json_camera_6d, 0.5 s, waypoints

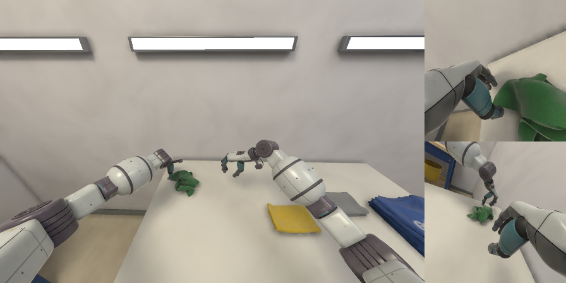R 100 171 792, -19 80 57, -85 -42 31, 37, tips 21 29 153, 30 87 154, 6 87 154. L -285 221 980, 0 85 52, 27 50 -82, 62, tips 21 -17 154, 30 -99 154, 6 -99 154. Base. Head 0 30. Camera 1524, 0 -87 -50
{"right": {"position": [0.100, 0.171, 0.792], "rotation": [-0.488, 0.431, -0.759, -0.853, -0.421, 0.309], "gripper": 0.037, "thumb": [0.021, 0.029, 0.153], "index": [0.030, 0.087, 0.154], "middle": [0.006, 0.087, 0.154]}, "left": {"position": [-0.285, 0.221, 0.980], "rotation": [0.962, -0.140, 0.233, 0.271, 0.501, -0.822], "gripper": 0.062, "thumb": [0.021, -0.017, 0.154], "index": [0.030, -0.099, 0.154], "middle": [0.006, -0.099, 0.154]}, "base": [0.000, 0.000, 0.000], "head": [0.001, 0.522]}

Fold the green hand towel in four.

{"right": {"position": [0.101, 0.171, 0.792], "rotation": [-0.488, 0.431, -0.759, -0.853, -0.421, 0.309], "gripper": 0.037, "thumb": [0.021, 0.029, 0.153], "index": [0.030, 0.087, 0.154], "middle": [0.006, 0.087, 0.154]}, "left": {"position": [-0.285, 0.244, 0.995], "rotation": [0.963, -0.139, 0.233, 0.271, 0.503, -0.821], "gripper": 0.062, "thumb": [0.021, -0.017, 0.154], "index": [0.030, -0.099, 0.154], "middle": [0.006, -0.100, 0.154]}, "base": [0.000, 0.000, 0.000], "head": [0.001, 0.524]}
